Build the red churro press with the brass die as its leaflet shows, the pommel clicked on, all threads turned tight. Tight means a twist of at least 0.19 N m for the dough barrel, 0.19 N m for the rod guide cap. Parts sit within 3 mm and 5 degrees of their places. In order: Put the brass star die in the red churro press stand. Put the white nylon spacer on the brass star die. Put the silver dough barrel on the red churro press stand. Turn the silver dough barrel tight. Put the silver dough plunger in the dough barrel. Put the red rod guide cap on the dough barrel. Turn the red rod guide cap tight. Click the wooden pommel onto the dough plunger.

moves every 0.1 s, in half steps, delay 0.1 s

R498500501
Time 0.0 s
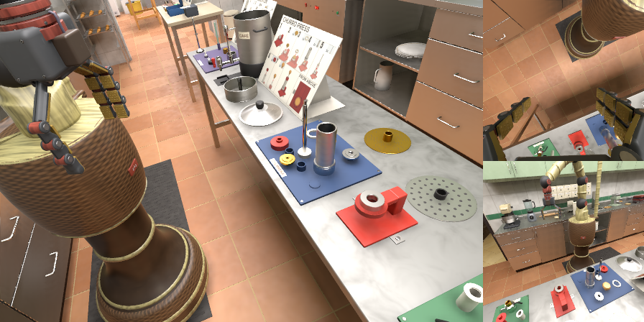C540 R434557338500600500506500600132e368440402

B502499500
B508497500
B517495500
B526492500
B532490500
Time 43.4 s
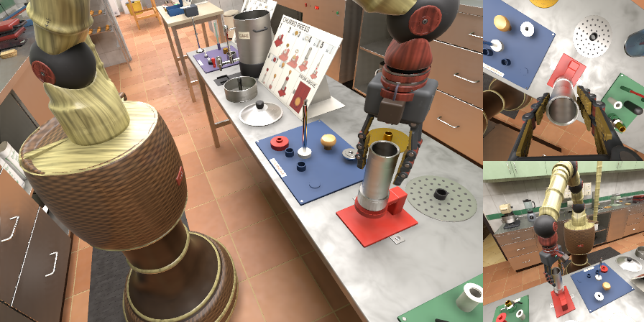C540 R556599351500600500590500456061e467475380

R496498501500380500500
R496498501499382498500
R496498501499382498500
R496498501500382500500
R498496501500382500500
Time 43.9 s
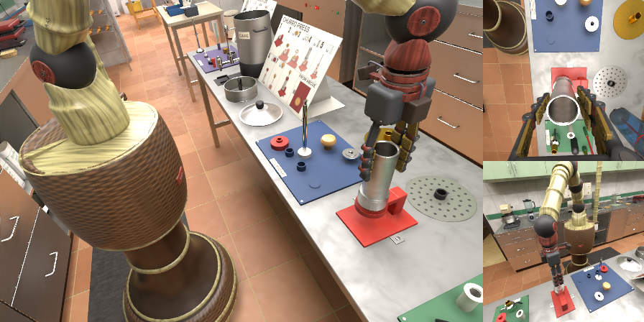C540 R556599351501600500583499556061e466475380

R498498501500382500500
R496498501500382500500
R496498501498380501500
R496496501499380498500
R497498503499382498500
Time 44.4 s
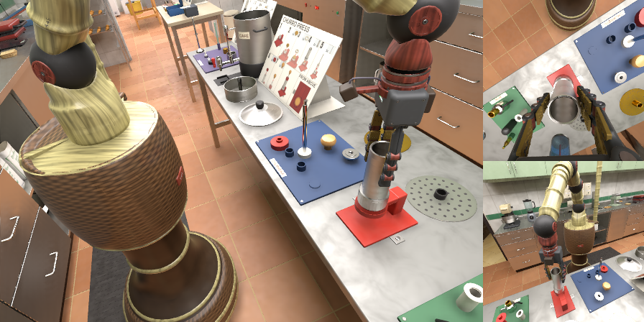C540 R556599351500600500493500600061e466475380

R496498501500382500500
R498498501500382500500
R498496501500382500500
R496498501499382498500
R497498503499382498500
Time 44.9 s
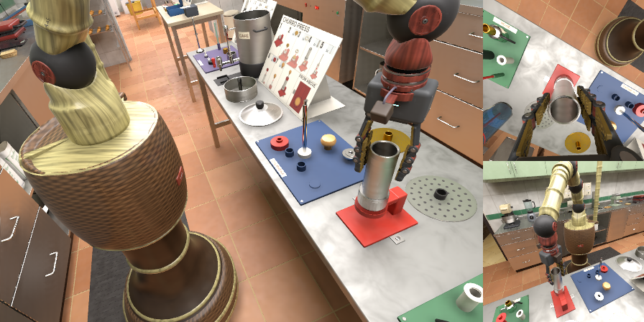C540 R556599351500600500411500545061e466475380

R496498501500382500500
R498496501500380500500
R498498501500380500500
R496498501499382498500
R496498501499390498500
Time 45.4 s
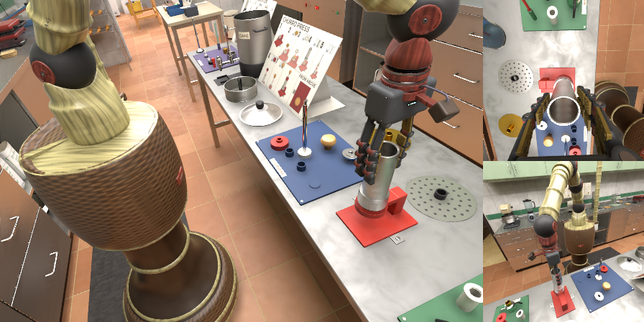C540 R556599351500600500416500445061e466475380

R496496501500428500500
R499496502500470500500
R499498502
R496498501500500500478
R496498501
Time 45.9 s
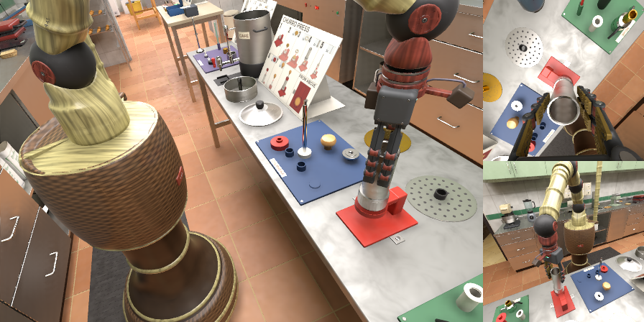C540 R556598351500600500447500415061e466475380

hold
hold
hold
hold
hold
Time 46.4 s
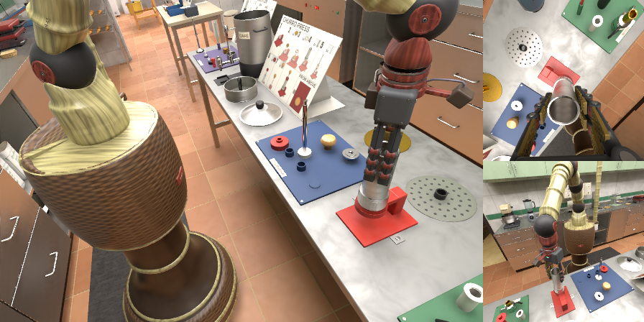C540 R556598351500600500447500415050e466475380

hold
hold
hold
R496498501500546500500
R496498501500594500500
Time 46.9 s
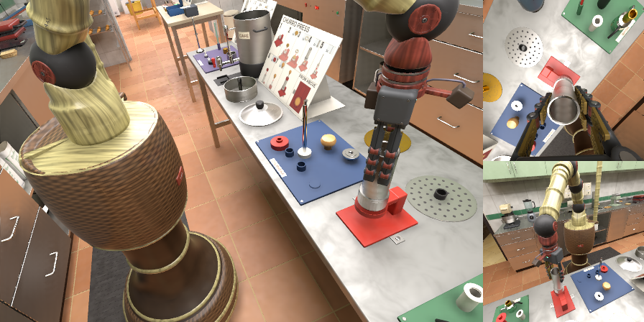C540 R556598351500600500431500428050e466475380

R496498501500618500500
R496498501500618500500
R496498501500618500500
R496498501500618500500
R496498501500618500500
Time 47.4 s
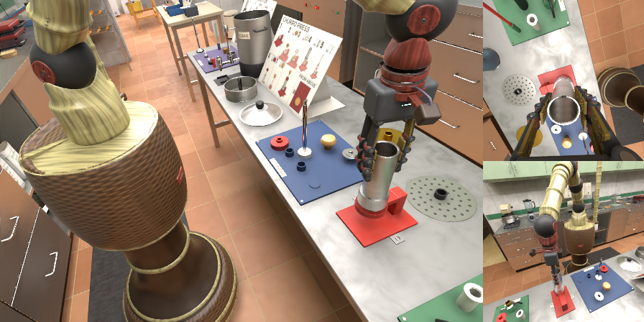C540 R556598351500600500401500513050e466475380

R496498501500620500500
R496498501500620500500
R496498501500618500500
R496498501500618500500
R498498501500618500500
